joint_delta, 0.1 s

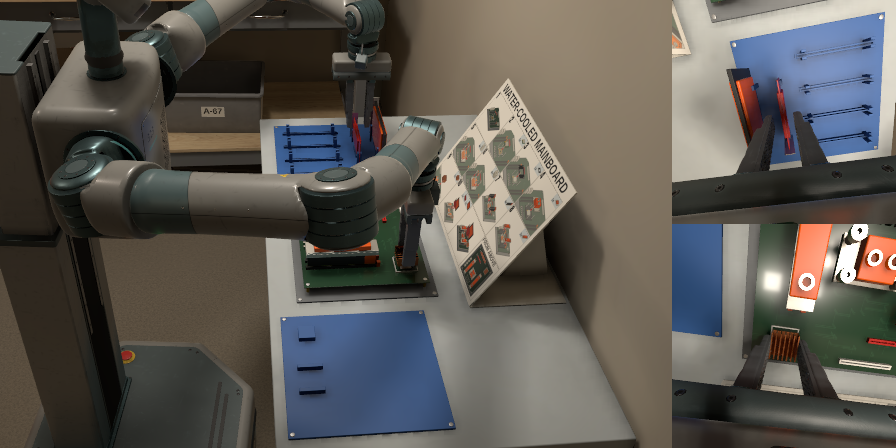R joints 106 24 -107 97 -77 78 -116, 610 -84 907, 0 0 -100, -10 99 0, 39. L joints 106 62 -98 116 99 -92 -31, 521 348 944, 0 0 -100, -100 -9 0, 30. Torso joints 618. Base. Camera 444 -1229 1863, 2 79 -61, 100 0 4

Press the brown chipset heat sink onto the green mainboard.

R500501500501500500500490 B500500500
